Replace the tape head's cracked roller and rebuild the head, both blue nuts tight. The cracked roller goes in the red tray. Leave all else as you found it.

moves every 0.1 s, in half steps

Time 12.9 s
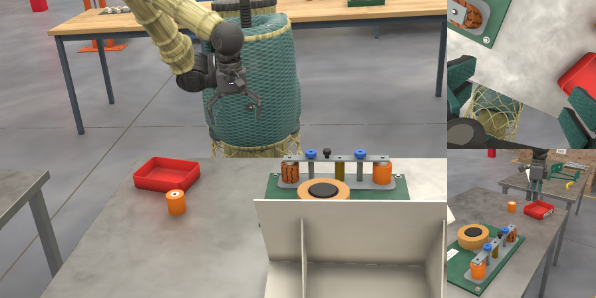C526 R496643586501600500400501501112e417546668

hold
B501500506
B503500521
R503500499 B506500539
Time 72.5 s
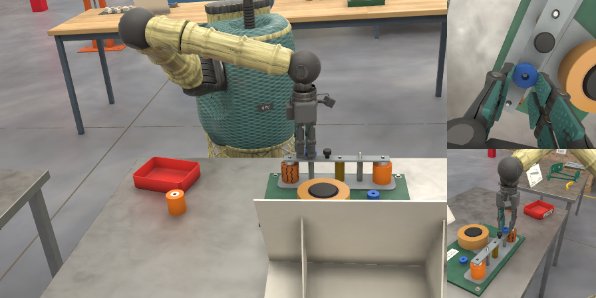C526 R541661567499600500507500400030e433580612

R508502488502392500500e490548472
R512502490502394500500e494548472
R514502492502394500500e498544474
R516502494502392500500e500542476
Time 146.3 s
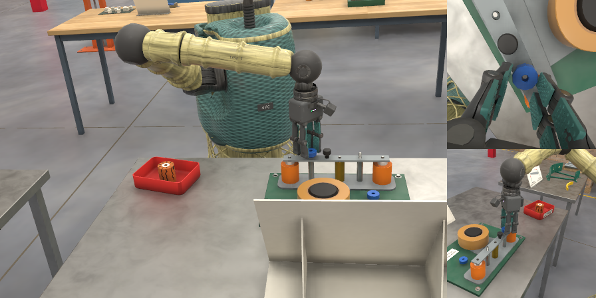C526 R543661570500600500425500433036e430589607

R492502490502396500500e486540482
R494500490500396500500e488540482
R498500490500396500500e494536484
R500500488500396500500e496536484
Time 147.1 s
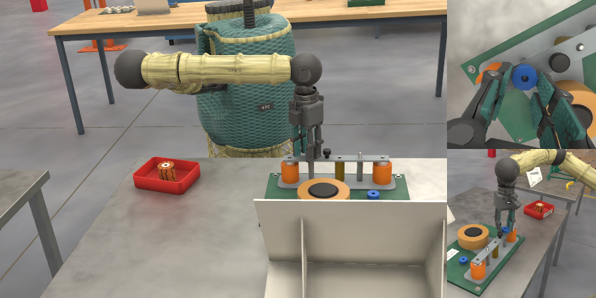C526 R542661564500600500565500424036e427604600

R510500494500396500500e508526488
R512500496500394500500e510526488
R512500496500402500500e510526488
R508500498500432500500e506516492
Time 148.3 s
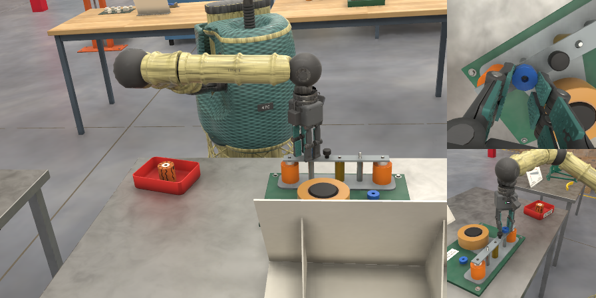C526 R542661565501600500545500411030e427604601

R496500514500604502500e498468514
R498500514500604500500e500466516
R500500514500604500500e504464516
R502500514500604502500e508462516
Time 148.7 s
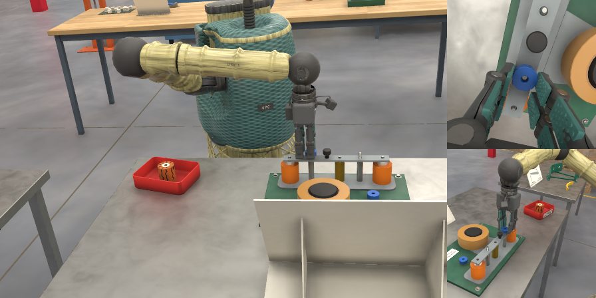C526 R542662568501600500469500405030e427597604

R506500512500606502500e512462516
R506500512500606502500e514460518
R508500510500604502500e518460518
R510500508500604502500e522458518
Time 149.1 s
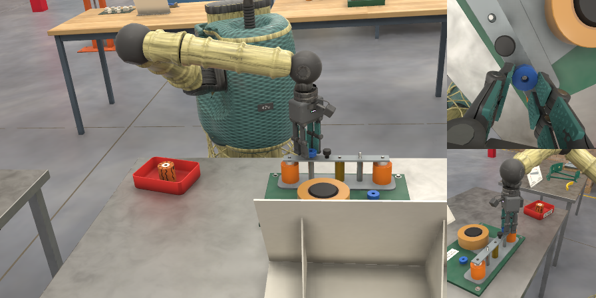C526 R543662570501600500411501454030e430588608

R510498506500604502500e526458518
R512498502500608502500e530456520
R512498500500600502500e530458520
R508498500500570502500e524468516
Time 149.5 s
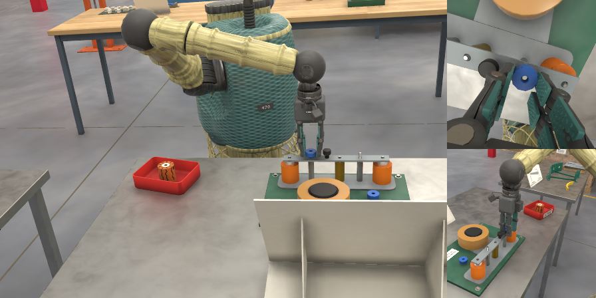C526 R546662570501600500404501526030e435580612

R504498500500538502500e514482510
R500498500500516502500
hold
hold
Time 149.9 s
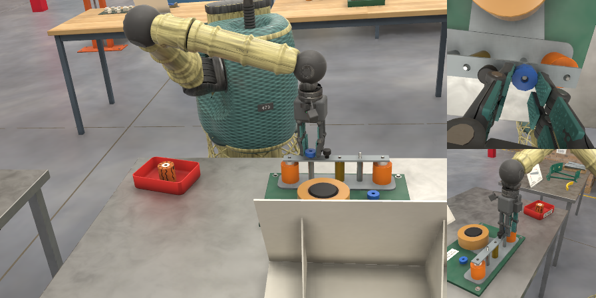C526 R546662570501600500407501537030e437578613

R496498502500470502510
R492498502500438502506e484524486
R488500502500414502500e476538480
R488502498500400500500e474542478
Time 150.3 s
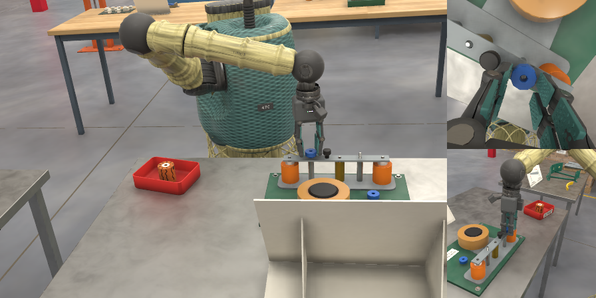C526 R544662570500600500401500489036e433582610

R490500498502394500500e476544480
R490498496502394500500e480542480
R490500492500396500500e482542482
R492500490500396500500e486540482
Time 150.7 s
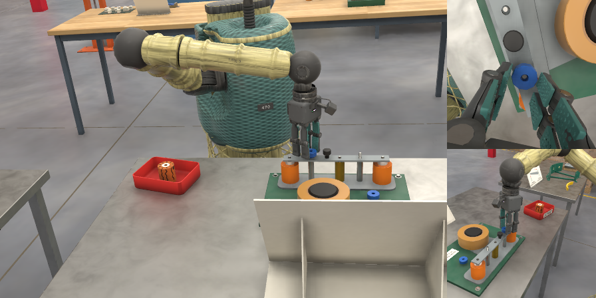C526 R542661569501600500438500422036e428591606

R494502490500394500500e488538484
R498500490500396500500e494536484
R500500488500396500500e496536484
R502500488500396500500e500534484
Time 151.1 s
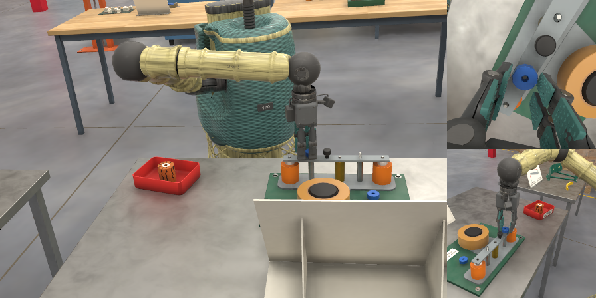C526 R541661566500600500512500401036e427599603

R504502488500396500500e502534484
R506502490500396500500e506530486
R508500490500396500500e508528486
R510498494500396500500e510528486
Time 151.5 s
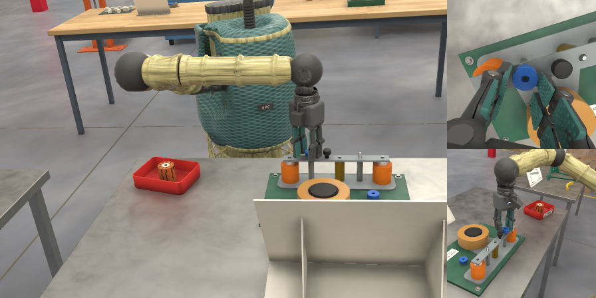C526 R543661564500600500578500437036e427606600

R512500494500396500500e510526488
R512500496500402500500e510526488
R508500498500428500500
R504500500500464500487
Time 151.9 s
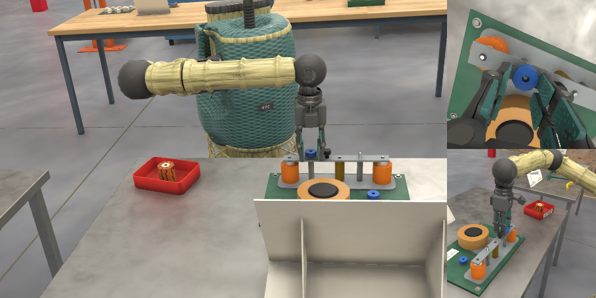C526 R544662563500600500600500493036e429611597

R500500502500514500500
R496498502500554500500e494488506
R490498504500582500500
R488500506500598500500e490476512
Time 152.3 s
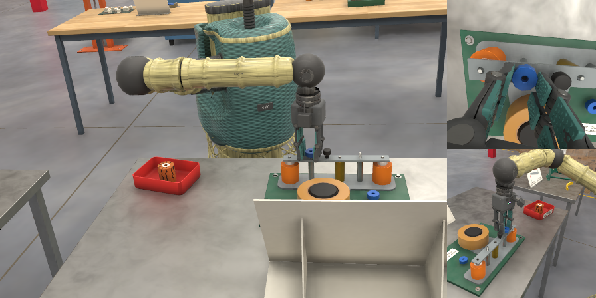C526 R543662564500600500588500452031e429608598

R490498510498602500500e490476512
R492498510500604502490e494474512
R494500512500604500500e496470514
R496500514500604500500e496466516
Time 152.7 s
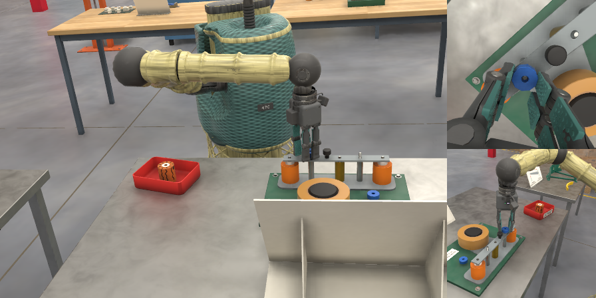C526 R542662566501600500529500404031e427603601

R498498514500604502500e500466514
R500498514500604502500e504466514
R502498514500604500500e506464516
R504498512500604500500e510462518
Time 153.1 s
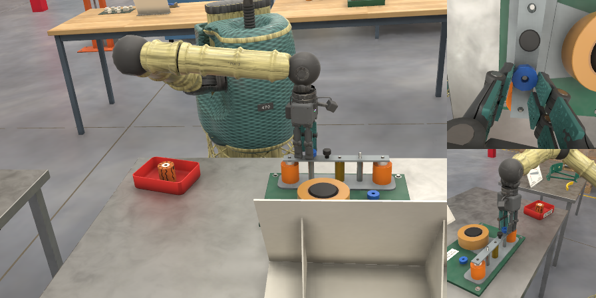C526 R542662568501600500453500412031e427596604

R506498512500604500500e514460518
R508498510500606502500e518460516
R510498508500606502500e520460516
R510498506500604500500e524456520
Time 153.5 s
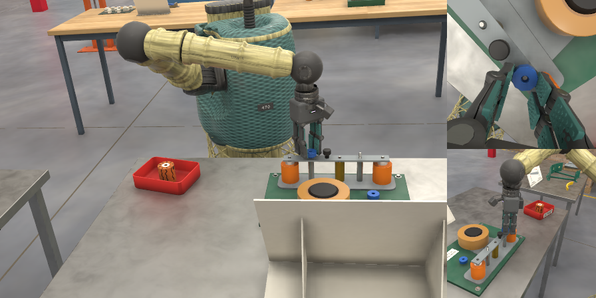C526 R544662570501600500404501471031e431587608

R512498502500608502500e528454522
R510498500500602502500e528458520
R508498500500574502500e522468516
R502498500498536502510e512482510
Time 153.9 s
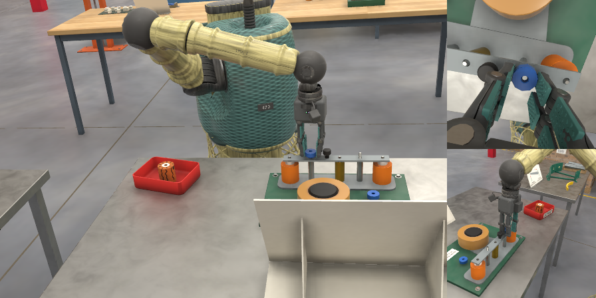C526 R546662570501600500405501532031e436579612

R496498502500488502505
R494498502500446500500e486520490
R492500500500416500500e476536482
R488500498500400500500e474542478
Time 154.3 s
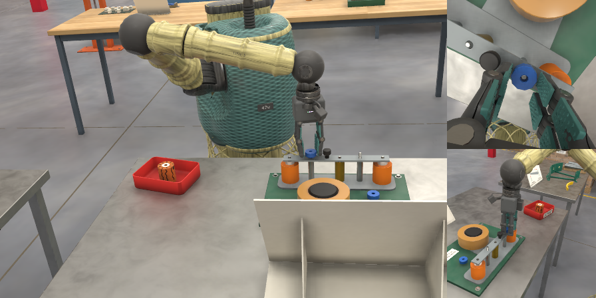C526 R544662570500600500401500489036e433583610

R488500496500394500500e476544478
R490502496500394500500e480542482
R492502494500394502500e484542482
R492500490500396502500e486540482
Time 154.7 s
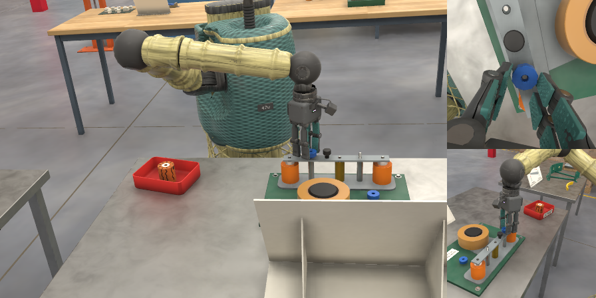C526 R542662569500600500438500421036e428592606

R494500490502398500500e490536484
R498500490502396500500e492536484
R500500488500394500500e496536484
R502500488500394500500e498534486
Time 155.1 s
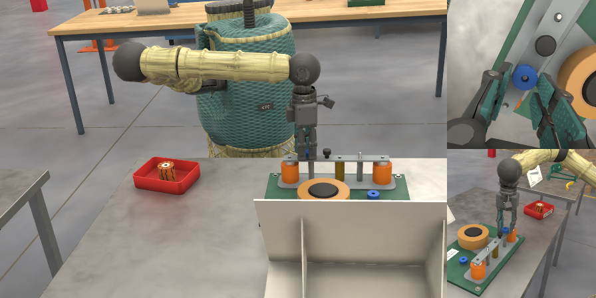C526 R541662566500600500511500401036e427600602

R502500490500396500500e502532486
R506500490500396500500e504530486
R508500490500396500500e508528486
R512500492500396500500e510528486
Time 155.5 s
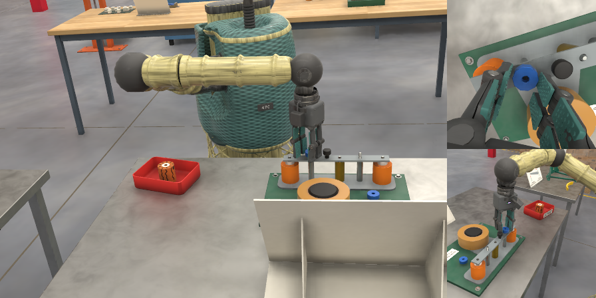C526 R543662564500600500578500437036e427606600

R512500494500396500500e510530486
R512500496500402500500e510526488
R508500498500428500500
R504500500500466500487
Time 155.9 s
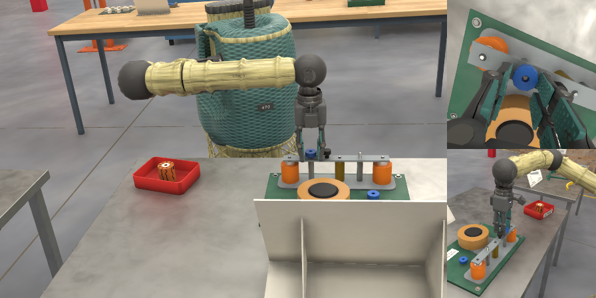C526 R544662563500600500600500493036e429611597

R500500502500514500500
R494500502500552500500e494488506
R490500504500582500500e490484508
R488500506500598500500e490480510
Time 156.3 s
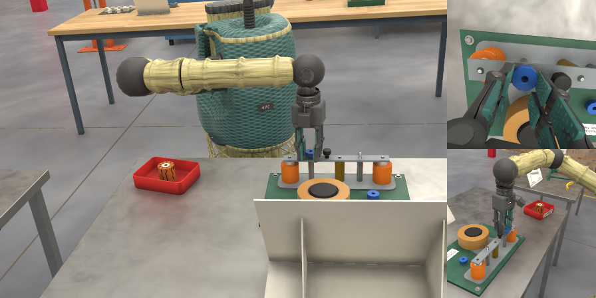C526 R543662564500600500588500452030e428609598

R488500508500604500500e490472514
R490500510500606500490e492470514
R492500512500606502500e494468514
R494500514500606502500e498468514
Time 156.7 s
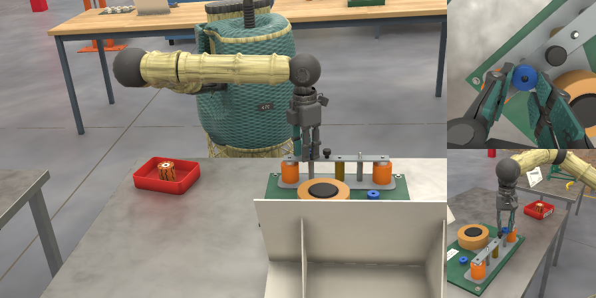C526 R542662566501600500529500404030e427603601

R496500514500604502500e500466516
R500500514500604502500e504464516
R502500514500606502500e508462516
R504500512500604502500e510462516
